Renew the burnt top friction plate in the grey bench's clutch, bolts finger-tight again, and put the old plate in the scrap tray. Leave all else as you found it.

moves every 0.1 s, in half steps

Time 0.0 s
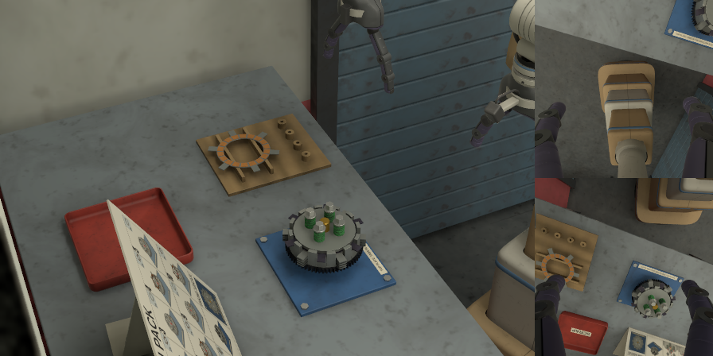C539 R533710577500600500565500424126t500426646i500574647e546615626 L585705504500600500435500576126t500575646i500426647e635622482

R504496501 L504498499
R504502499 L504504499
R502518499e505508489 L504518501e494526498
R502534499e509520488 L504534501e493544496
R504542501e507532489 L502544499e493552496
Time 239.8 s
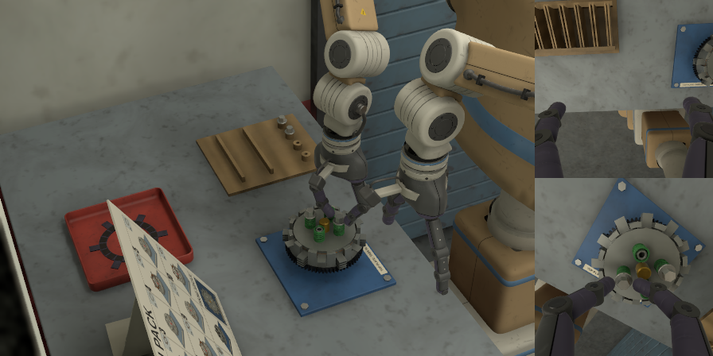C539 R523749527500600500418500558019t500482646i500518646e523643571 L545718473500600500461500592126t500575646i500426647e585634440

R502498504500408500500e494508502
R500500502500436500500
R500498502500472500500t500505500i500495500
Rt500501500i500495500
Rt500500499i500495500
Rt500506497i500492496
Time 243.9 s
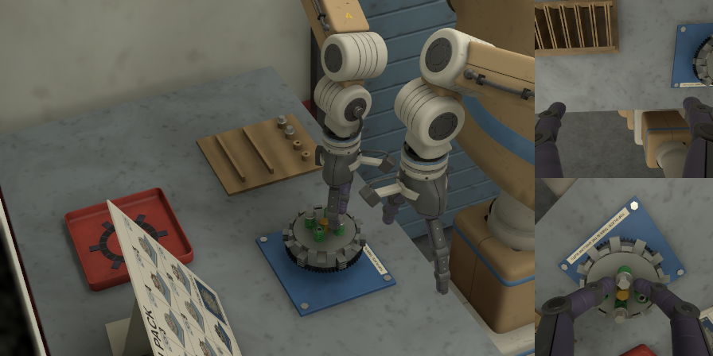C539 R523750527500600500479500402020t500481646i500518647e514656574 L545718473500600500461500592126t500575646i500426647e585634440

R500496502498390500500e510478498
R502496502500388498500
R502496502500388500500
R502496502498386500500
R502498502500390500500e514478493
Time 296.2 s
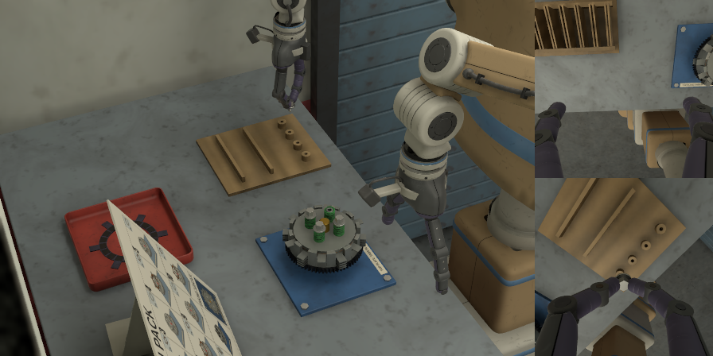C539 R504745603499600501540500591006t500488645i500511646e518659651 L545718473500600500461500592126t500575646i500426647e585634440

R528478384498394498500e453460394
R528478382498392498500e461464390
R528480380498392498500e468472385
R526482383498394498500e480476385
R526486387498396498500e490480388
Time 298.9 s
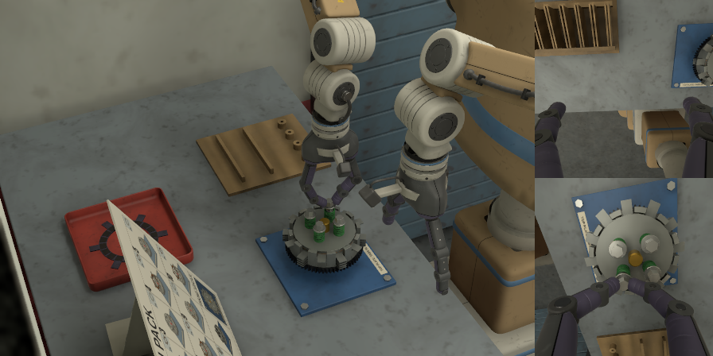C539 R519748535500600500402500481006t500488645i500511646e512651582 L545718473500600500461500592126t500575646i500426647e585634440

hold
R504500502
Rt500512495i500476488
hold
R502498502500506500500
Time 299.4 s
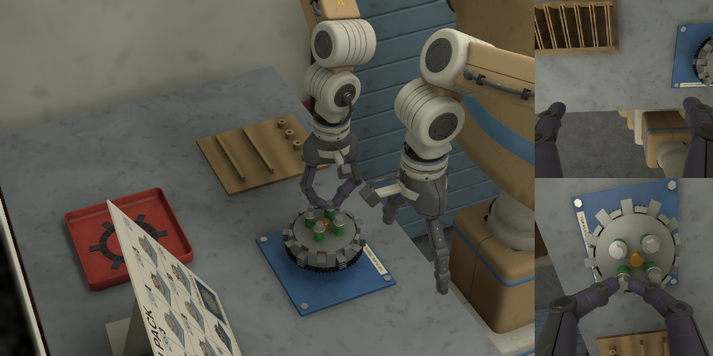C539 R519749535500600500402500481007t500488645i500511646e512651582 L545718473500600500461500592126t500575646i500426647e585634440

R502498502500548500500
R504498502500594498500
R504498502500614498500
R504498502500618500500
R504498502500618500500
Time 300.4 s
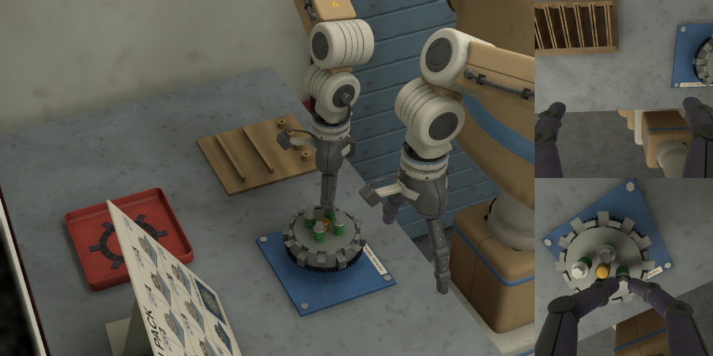C539 R519749535500600501527499596007t500487645i500511646e510657583 L545718473500600500461500592126t500575646i500426647e585634440

R502498500500618500500e500500500
R502498500498618500500e500500502
R502498500500618502500
R502498500500618500500e500502498
R500498500500618500500
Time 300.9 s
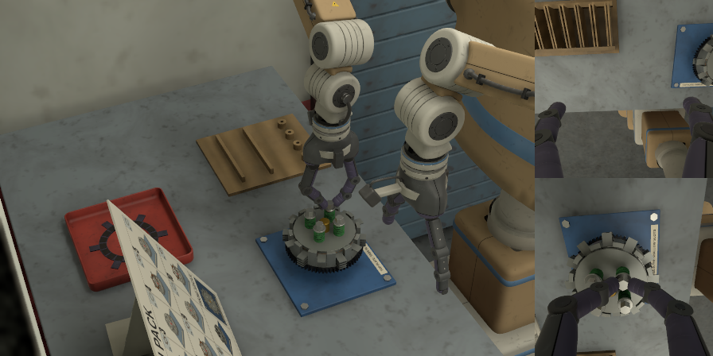C539 R519749535501600500599499517007t500488645i500511646e510657583 L545718473500600500461500592126t500575646i500426647e585634440

R500498502500618502500e500500500
R500498502500618502500e502494500
R500498502500616500500
R500498502500616500500e500500500
R500498502500618500500
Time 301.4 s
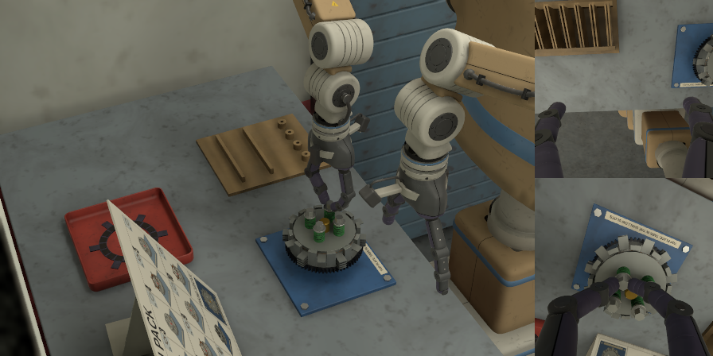C539 R519749535500600500558499418007t500487645i500511646e510658583 L545718473500600500461500592126t500575646i500426647e585634440

R500498502502618502500e502498496
R500498502502618500500e502498496
R502498504500618500500e502498498
R502498504500616500500t500510495i500482491e502498498
R502498504502610500500t500504499i500494498
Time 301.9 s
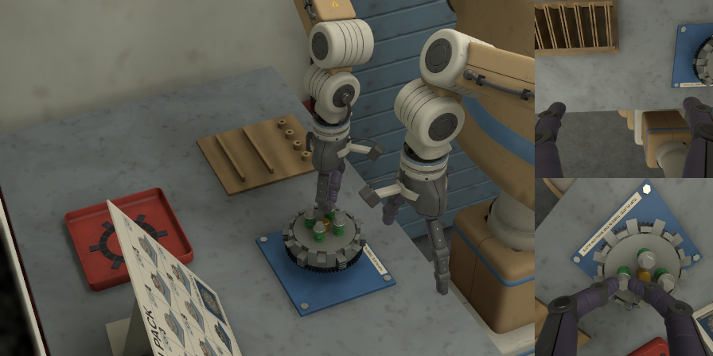C539 R519749535500600500453500412007t500487645i500511646e510657583 L545718473500600500461500592126t500575646i500426647e585634440

R502498504502598500500t500499500i500501500
R502498504500558500500t500497500i500503500
R502498502500522500500t500496500i500504500
hold
Rt500499500
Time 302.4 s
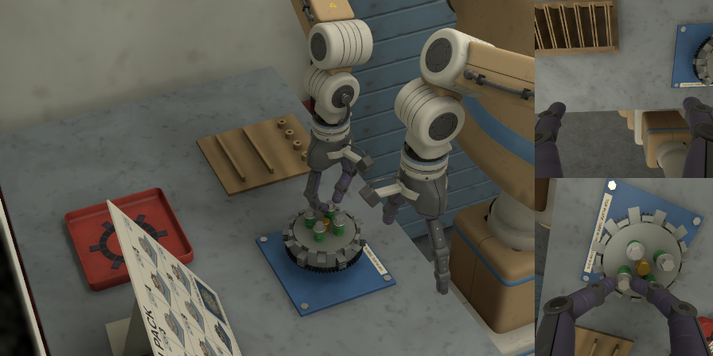C539 R519749535500600500424500435015t500483646i500515646e509660583 L545718473500600500461500592126t500575646i500426647e585634440

R502498502500492500500t500499500i500502500
R502496502500450500500i500502500
R502496502498406500500e508480496
R502496502498386500500t500499500
R502496502500384500500i500501500
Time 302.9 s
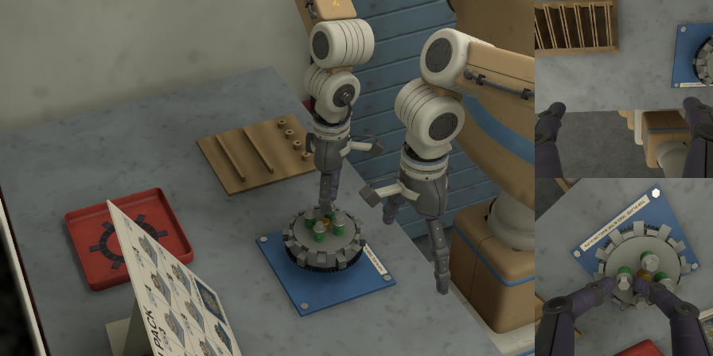C539 R519749535500600500474500403018t500482646i500517646e510656583 L545718473500600500461500592126t500575646i500426647e585634440

R502496502500384500500
R502496500498382500500e510478496
R502496502498380500500
R502498502500380500500
R502498502500382500500
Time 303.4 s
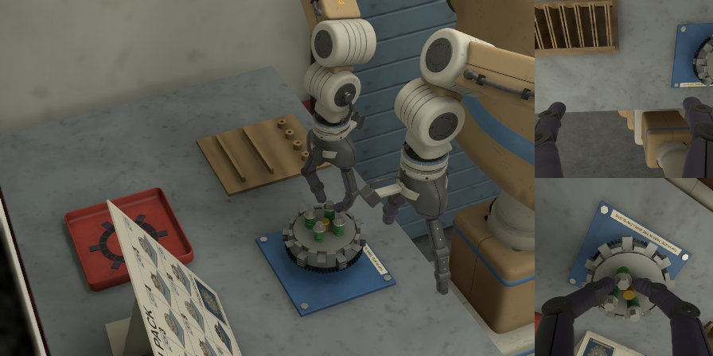C539 R519749535500600500582500443019t500482646i500518647e513651582 L545718473500600500461500592126t500575646i500426647e585634440

R500496502500382500500e514478491
R500496502500382500500
R502498502500384500500
R502498502498384500500
R502498502498384500500e516480491
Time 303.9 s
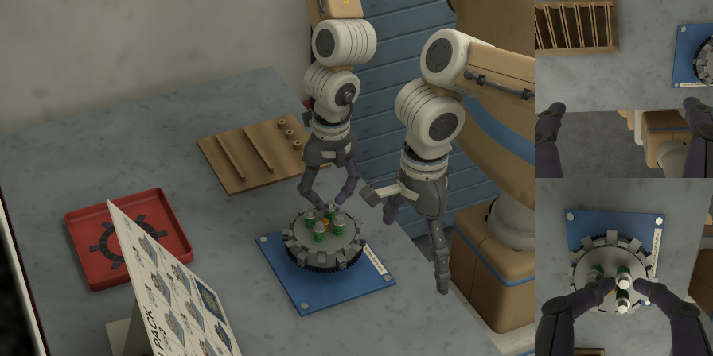C539 R519749535500600500592500539019t500482646i500518647e516646580 L545718473500600500461500592126t500575646i500426647e585634440

R502498502500382500500
R502496502500384500500
R502496502498382500500e502498498
R502498502498384500500e492508504
R500498502498382500500
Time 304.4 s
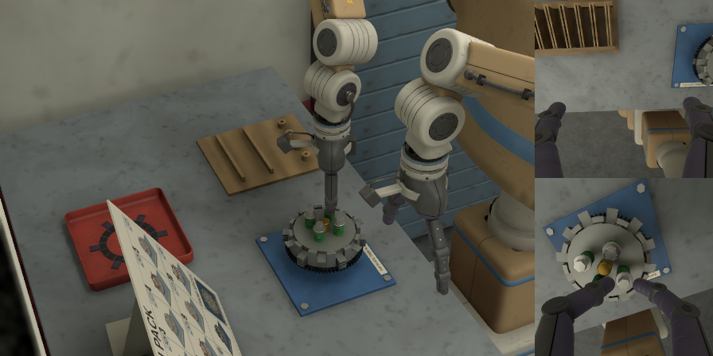C539 R519749535500600500493500600019t500482646i500518646e518643578 L545718473500600500461500592126t500575646i500426647e585634440

R500498502500384500500e498504498
R502496502500380500500
R502498502500384500500t500504500i500495500e498504500
R502498502498388500500
R502500500498400500500t500504500e496506502
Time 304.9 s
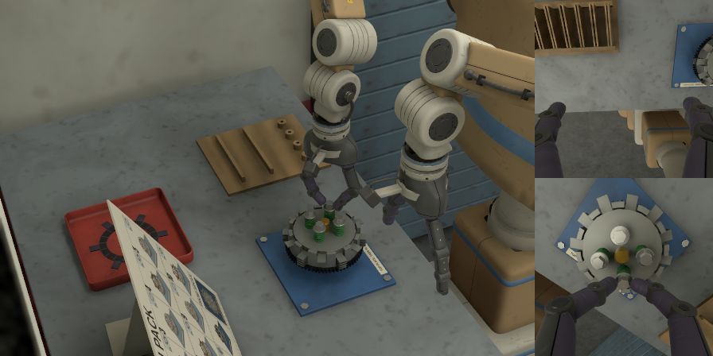C539 R519749535500600500408500539012t500485646i500514647e519642578 L545718473500600500461500592126t500575646i500426647e585634440

R502500502500438500500t500504500i500495500
R502498502500480500500t500504500i500495500
Rt500502500i500500499
Rt500505498i500491496
R502498502500508500500t500510495i500482492
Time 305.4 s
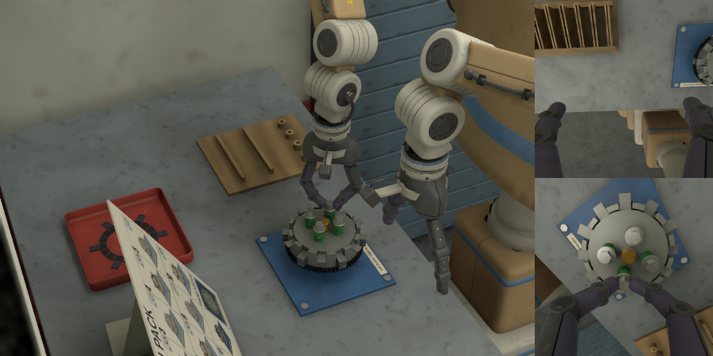C539 R519749535500600500403500523008t500488646i500512646e518643578 L545718473500600500461500592126t500575646i500426647e586634440

R502498502500550500500t500515492i500476488
R502498502500596500500t500514493
R502498502500616500500t500515493i500476488
R502498502500616500500
R502498502500616500500
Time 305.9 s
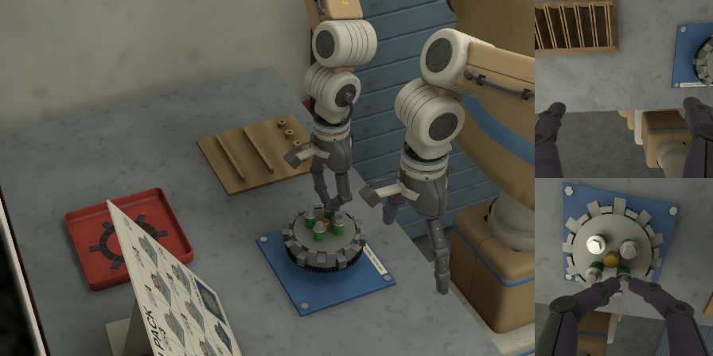C539 R519749535500600500460500591007t500488645i500512646e515647580 L545718473500600500461500592126t500575646i500426647e586634440

R502498502500618500500
R502498502500618500500
R502498502500616500500
R502498502500618500500e490518504
R502498502500616500500
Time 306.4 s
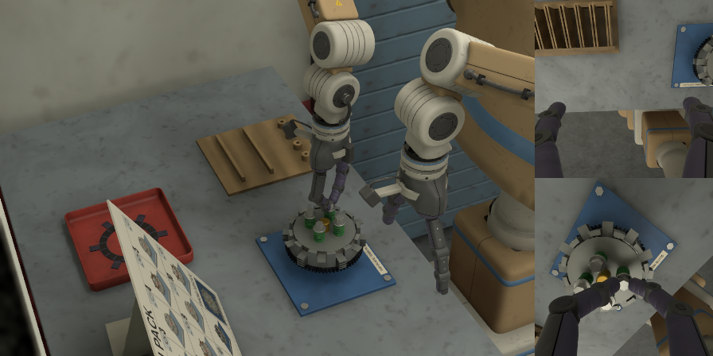C539 R519749535500600500565500576007t500488645i500512646e512653582 L545718473500600500461500592126t500575646i500426647e585634440

R502498502500616500500
R502498502500618500500
R502498502500620502500
R502498502500616502500e500504498
R502498502500616500500e502498498
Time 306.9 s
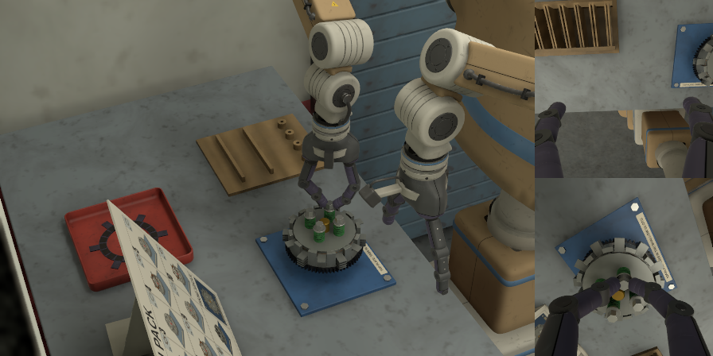C539 R519749535500600500597500474007t500488645i500512646e510658583 L545718473500600500461500592126t500575646i500426647e585634440

R502498502500620500500e502502496
R502498502500616500500e502498498
R502498502500616500500
R502498502502616500500e502500496
R502498502502620500500
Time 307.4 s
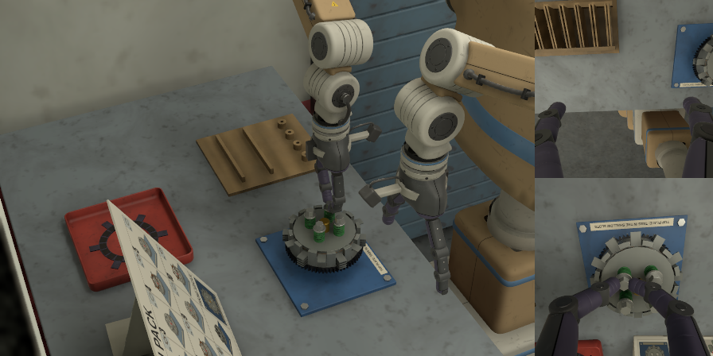C539 R519749535500600500520500402007t500488645i500512646e510657583 L545718473500600500461500592126t500575646i500426647e585634440

R502498502502616502500e500500498
R502498502500618500500t500511495i500482491e502498498
R502498502500612500500t500504499i500494498
R502498502500602500500t500499500i500501500
R502498502500564500500t500497500i500503500
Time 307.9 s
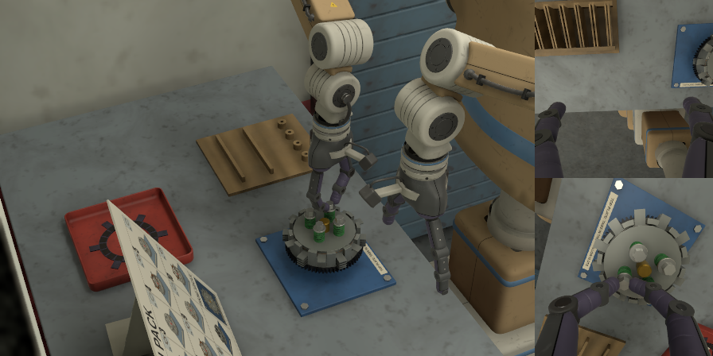C539 R519749535500600500427500432009t500487646i500513647e509660584 L545718473500600500461500592126t500575646i500426647e586634440

Rt500496500i500504500
hold
Ri500503500
R502498502500492500500t500498500
R500498502500452500500e506488494
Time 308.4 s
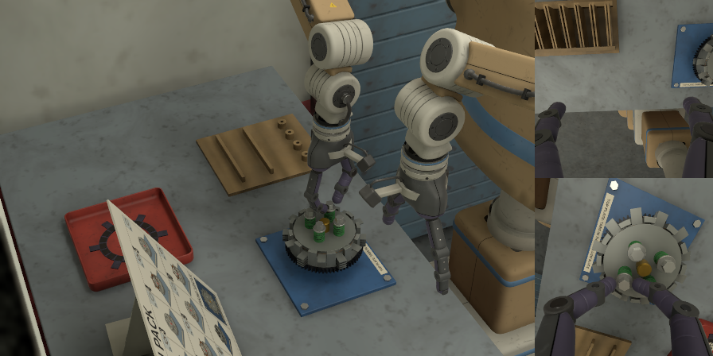C539 R519750535500600500426500433017t500483646i500517647e509660584 L545718473500600500461500592126t500575646i500426647e586634440

R500496502500412500500
R502496502500394500500
R504496502500390500500e508480496
R502496502500388500500
R502496502500388500500
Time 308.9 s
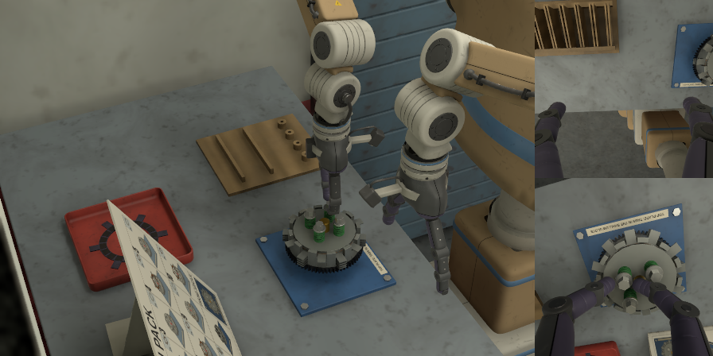C539 R519749535500600500513500401018t500482646i500517647e511654582 L545718473500600500461500592126t500575646i500426647e585634440

R502498502500388500500e508482496
R502498500498390500500
R502496500498388500500
R502496502500388500500e512480493
R500496502500390500500
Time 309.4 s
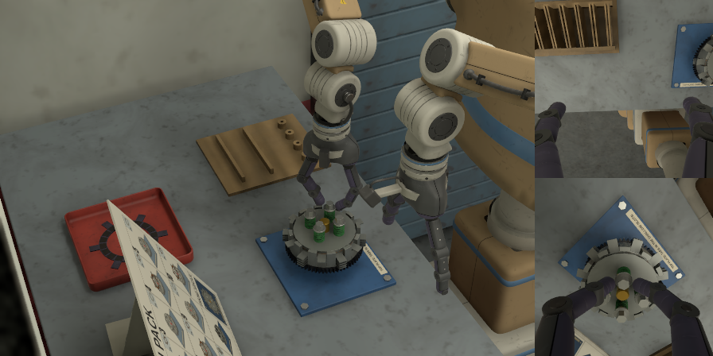C539 R519749535500600500596500473018t500482646i500517647e514649581 L545718473500600500461500592126t500575646i500426647e585634440

R502498502500390500500
R502498502500388500500e513482489
R502498502500388500500
R502496502498388500500
R502496502498388500500e514482493
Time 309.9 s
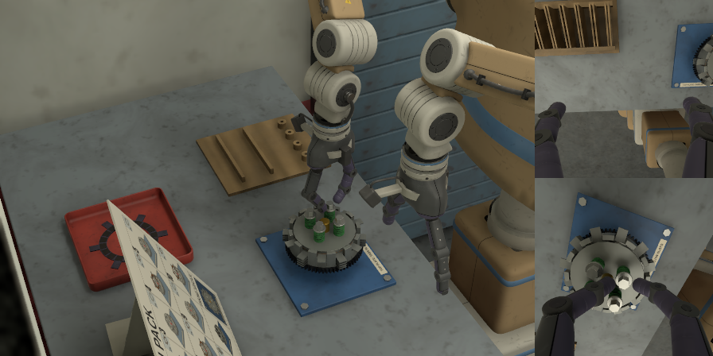C539 R519749535500600500570500571018t500482646i500517647e517644579 L545718473500600500461500592126t500575646i500426647e585634440

R502498502500388500500e508492494
R502498502500390500500
R500498502500392500500e498504500
R502498502498390500500
R502498502498388500500e496504502
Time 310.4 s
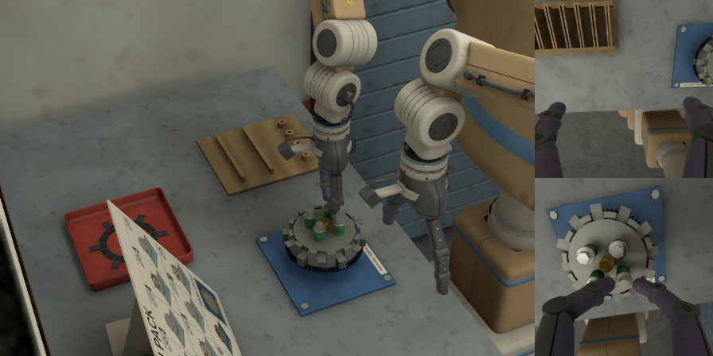C539 R519749535500600500472500596018t500482646i500517647e518643578 L545718473500600500461500592126t500575646i500426647e585634440

R502496502500390500500
R502498500500388500500e498504498
R502498500500392500500t500504500i500495500
R500498502500402500500e498504500
R502498502498422500500t500504500i500495500e492510504
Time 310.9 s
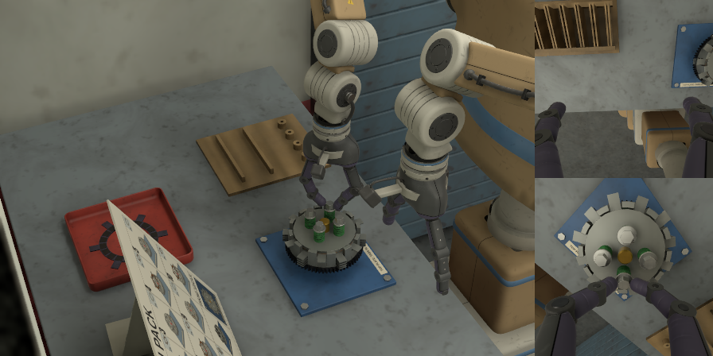C539 R519749535500600501407500536013t500485646i500515647e519643578 L545718473500600500461500592126t500575646i500426647e585634440

R502500502498456500500t500504500i500495500
R502498504500486500500t500504501i500499500
R502498502t500499500i500498499
Rt500505497i500489495
R500498502500510500500t500511494i500480491
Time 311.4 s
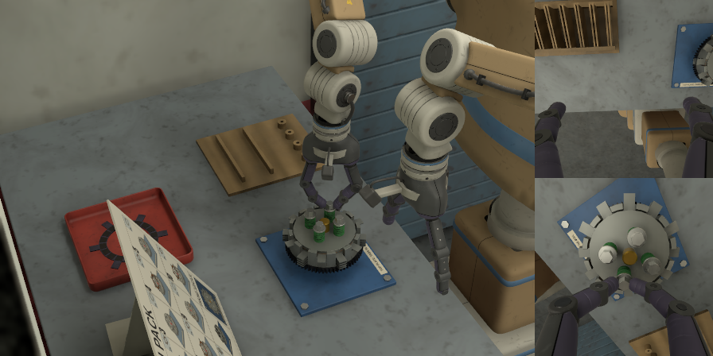C539 R519749535500600500401500517009t500487646i500513647e518643578 L545718473500600500461500592126t500575646i500426647e585634440

R502498502500550500500t500516493i500476488
R502496502500594500500t500515493
R502496502500614500500
R502498502500618500500
R502498502500616500500
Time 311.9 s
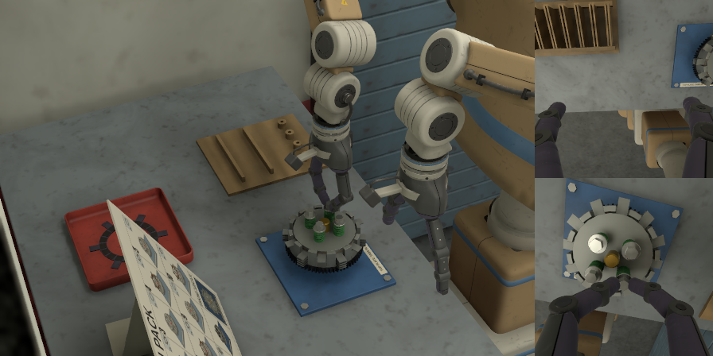C539 R519749535500600500454500589007t500488645i500512646e515648580 L545718473500600500461500592126t500575646i500426647e585634440

R502498502500618500500
R502498502500618500500e490518504
R502498502500616500500
R502498502500618500500
R502498502500618500500
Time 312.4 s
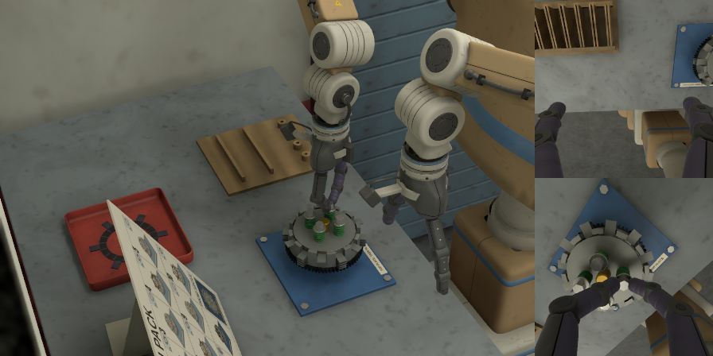C539 R519750535500600500561500579007t500488645i500512646e511653582 L545718473500600500461500592126t500575646i500426647e585634440

R502498500500620500500
R502498500500616500500e494516502
R502498502500614502500
R502498502500618502500e500508496
R502498500500616500500e500502498
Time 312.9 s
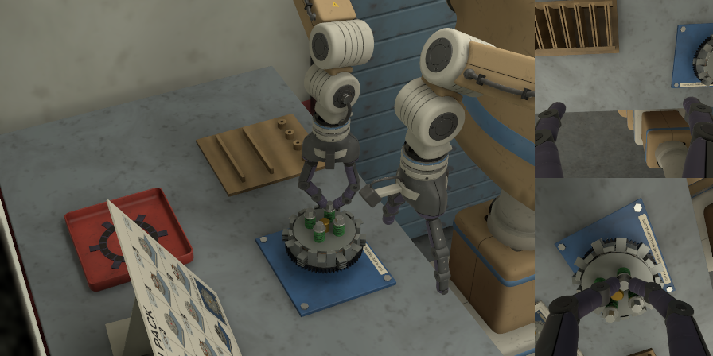C539 R519750535500600500598500480007t500488645i500512646e510657583 L545718473500600500461500592126t500575646i500426647e585634440

R502498500500618500500
R502498502500620500500e502502496
R502498502500618500500
R502498502502620500500e502496498
R500498502502616500500
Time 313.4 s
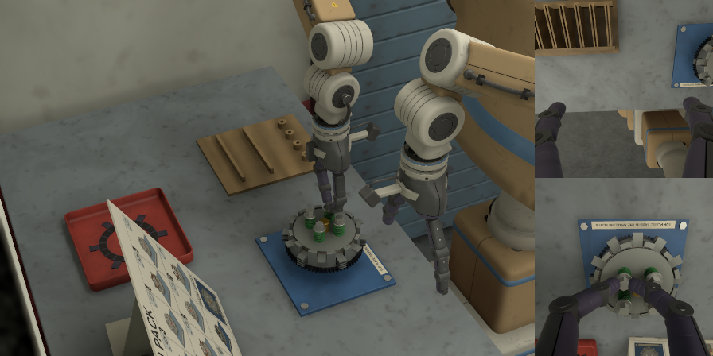C539 R519750535500600500534500406007t500488645i500512646e510658583 L545718473500600500461500592126t500575646i500426647e585634440

R502498502502616502500e500500498
R502498502500616500500t500511495i500482492e502496498
R502498502500614500500t500504499i500494498
R502498502500608500500t500499500i500501500
R500498502500568500500t500497500i500503500
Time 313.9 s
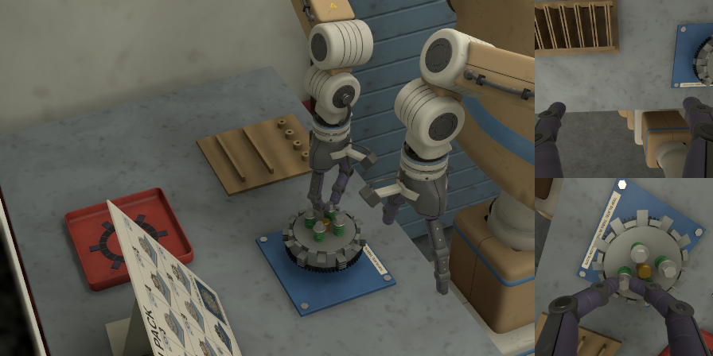C539 R519750535500600500429500430009t500487646i500513647e509659583 L545718473500600500461500592126t500575646i500426647e585634440

Rt500496500i500505500
R502498502500504500500
hold
Rt500499500
R502498502500490500500t500499500i500501500
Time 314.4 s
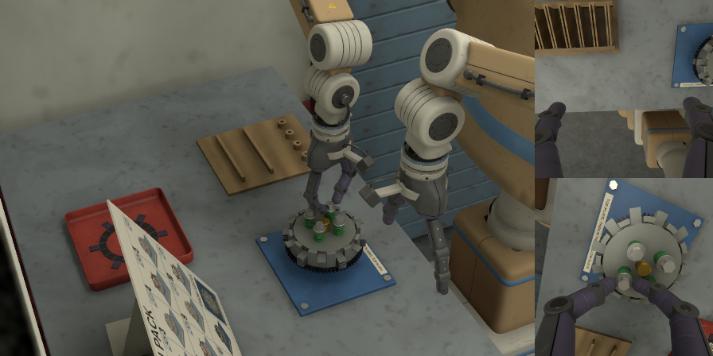C539 R519750535500600500426500432017t500483646i500517647e509660584 L545718473500600500461500592126t500575646i500426647e585634440

R502496502500450500500t500498500e506486496
R502496502500406500500
R502496502500386500500
R502496502500382500500e510480492
R502496500498382500500
